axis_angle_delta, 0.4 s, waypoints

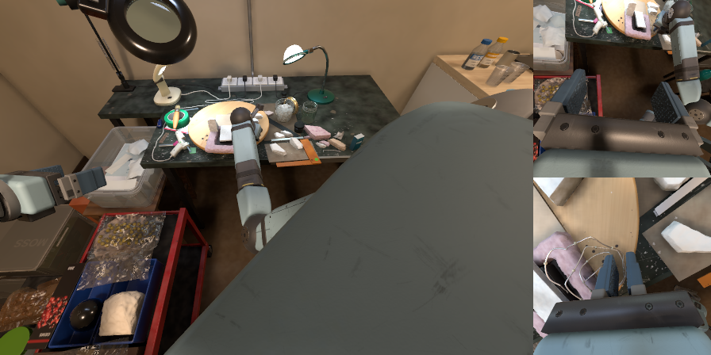R 613 -509 823, 18 -43 -88, -93 -38 0, 15. L 567 16 1088, 40 -75 -53, -83 -54 14, 94. Camera 118 -55 1406, 42 -45 -79, -74 -68 0

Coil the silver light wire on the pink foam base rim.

right position: 0.0 0.0 -0.6; rotation: -0.35 -0.53 0.77 0.7; gripper: 1.1
left position: 0.0 0.0 0.0
